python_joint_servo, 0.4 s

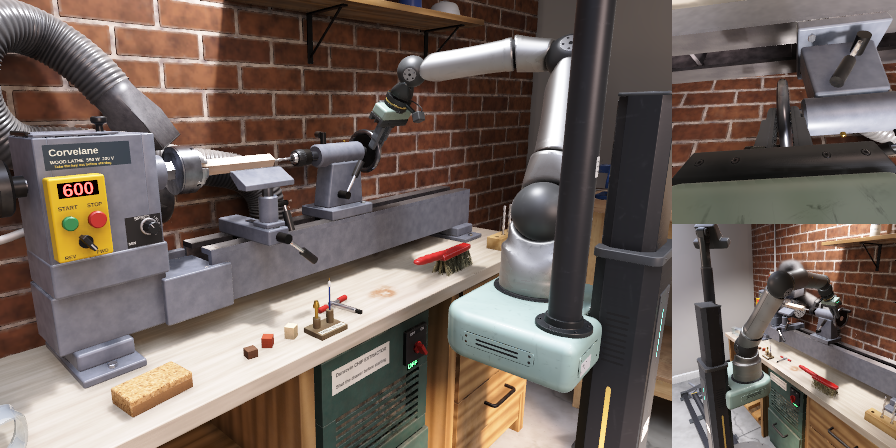R joints -93 -37 -79 107 -53 54 30, 553 -110 357, 54 -2 -84, 3 100 -1, 16. Torso joints 454. Base. Camera -320 955 451, 68 -70 -23, -72 -69 -1
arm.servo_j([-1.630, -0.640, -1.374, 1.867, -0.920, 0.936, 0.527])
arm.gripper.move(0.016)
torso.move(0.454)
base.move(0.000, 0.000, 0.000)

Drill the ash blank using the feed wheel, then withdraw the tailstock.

arm.servo_j([-1.656, -0.617, -1.370, 1.878, -0.908, 0.926, 0.558])
arm.gripper.move(0.000)
